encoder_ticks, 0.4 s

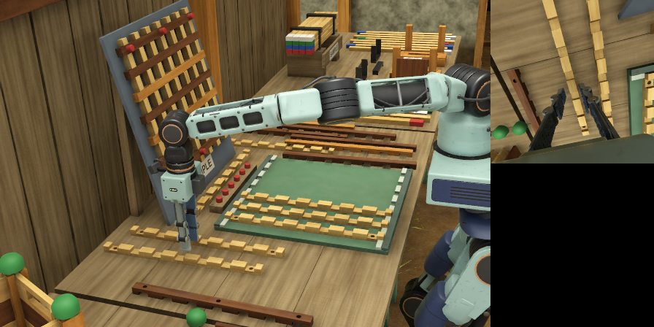R joints 131 -81 117 42 63 80 10, 621 346 71, -1 -1 -100, 2 -100 1, 34. Torso joints 385. Base. Camera -4 1531 873, 33 -84 -42, -94 -34 -6
3543,1126,3382,2523,2765,2956,2166,34,385,0,0,2048

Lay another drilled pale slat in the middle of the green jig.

3547,1111,3386,2518,2772,2942,2166,34,385,0,0,2048
